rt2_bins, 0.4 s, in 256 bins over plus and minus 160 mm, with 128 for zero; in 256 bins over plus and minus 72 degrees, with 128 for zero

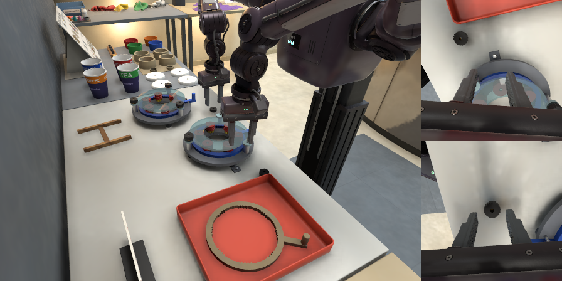R 311 -221 46, 0 0 -100, 100 1 0, 42. L 392 113 107, 1 0 -100, 96 -29 0, 42. Base. Camera 714 591 519, -35 -73 -59, -90 43 1

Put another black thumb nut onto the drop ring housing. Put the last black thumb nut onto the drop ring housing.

0 128 129 128 128 128 128 158 91 168 101 128 128 154 158 128 128 128
